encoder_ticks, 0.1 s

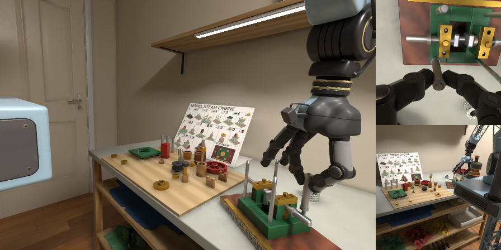R joints 46 35 18 113 -10 33 -81, 583 -295 938, 5 7 -100, 51 85 8, 8, tips 0 -17 175, 30 99 175, 0 14 177, -30 99 175. Torso joints 547. Camera 132 -349 1096, 73 66 -15, 68 -74 5
2575,2447,2257,3339,1930,2425,1122,8,0,-17,175,30,99,175,0,14,177,-30,99,175,547

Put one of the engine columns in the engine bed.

2570,2463,2250,3342,1923,2404,1127,0,0,12,159,30,99,175,0,-29,149,-30,98,175,547
